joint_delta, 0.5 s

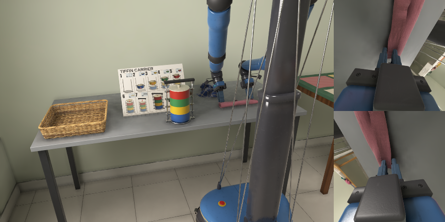R joints -6 21 52 4 -106 -83, 412 -167 28, -55 1 -84, 84 -1 -55, 16. L joints -21 29 38 11 -99 -70, 414 39 29, -54 1 -84, -84 1 54, 16. Torso joints 806. Base. Camera -1108 702 715, 89 -17 -42, -21 -98 -4

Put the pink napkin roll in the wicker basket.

R498470581491533502500 L497459606475517510500 B500500500
